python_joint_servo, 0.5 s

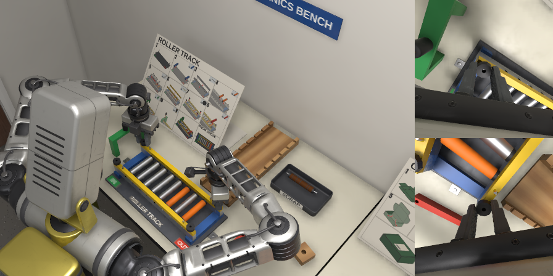R joints 105 44 -108 111 -82 80 116, 411 -165 93, 0 0 -100, 78 62 0, 25. L joints 101 40 -105 95 -82 82 -116, 472 180 94, 0 0 -100, 17 -98 0, 24. Torso joints 363. Base. Camera -204 -545 1208, 55 37 -75, 57 -82 0
right.servo_j([1.836, 0.760, -1.878, 1.932, -1.431, 1.389, 2.030])
right.gripper.move(0.025)
left.servo_j([1.769, 0.695, -1.824, 1.661, -1.429, 1.436, -2.031])
left.gripper.move(0.024)
torso.move(0.363)
base.move(0.000, 0.000, 0.000)

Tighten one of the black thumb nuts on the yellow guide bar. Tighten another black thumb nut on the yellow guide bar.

right.servo_j([1.864, 0.753, -1.915, 1.934, -1.419, 1.364, 2.803])
right.gripper.move(0.014)
left.servo_j([1.736, 0.703, -1.777, 1.664, -1.457, 1.463, -2.804])
left.gripper.move(0.014)
